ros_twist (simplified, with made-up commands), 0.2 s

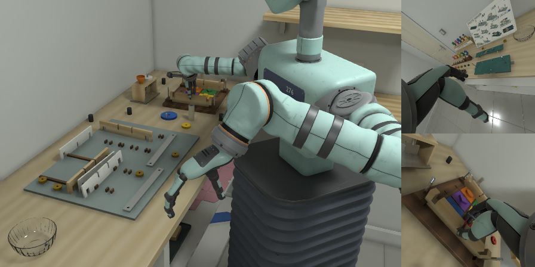R 24 -751 66, -4 1 -100, -62 -79 2, 23, tips 13 21 105, 18 57 105, 4 57 105. L 484 315 361, 0 0 -100, -100 0 0, 81, tips 13 10 103, 18 -89 104, 3 -90 105. Base. Camera 738 865 828, -38 -79 -48, -91 42 2

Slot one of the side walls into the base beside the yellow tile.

right_twist: {linear: {x: -0.003, y: 0.000, z: 0.008}, angular: {x: 0.00, y: 0.00, z: 0.00}}
right_gripper: {position: 0.023}
right_thumb: {thumb_x: 0.000, thumb_y: 0.000, thumb_z: 0.000}
right_index: {index_x: 0.000, index_y: 0.000, index_z: 0.000}
right_middle: {middle_x: 0.000, middle_y: 0.000, middle_z: 0.000}
left_twist: {linear: {x: 0.000, y: 0.000, z: 0.000}, angular: {x: 0.00, y: 0.00, z: 0.00}}
left_gripper: {position: 0.081}
left_thumb: {thumb_x: 0.000, thumb_y: 0.000, thumb_z: 0.000}
left_index: {index_x: 0.000, index_y: 0.000, index_z: 0.000}
left_middle: {middle_x: 0.000, middle_y: 0.000, middle_z: 0.000}
cmd_vel: {linear: {x: 0.000, y: 0.000}, angular: {z: 0.00}}
